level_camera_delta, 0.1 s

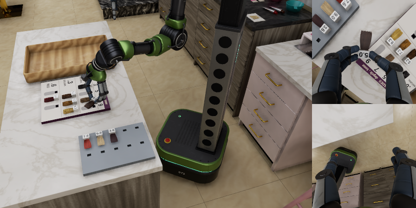R -277 747 1748, -2 100 0, -10 0 99, 126, tips 0 -75 146, 12 74 147, -12 74 147. L -262 745 875, -16 96 -25, -84 0 54, 21, tips 0 19 145, 12 -19 146, -12 -20 146. Base. Camera 845, 0 67 75, 100 0 0

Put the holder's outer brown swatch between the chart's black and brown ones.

R500500500 L479500533498523498485t500493498i500507498m500507498 B500500500
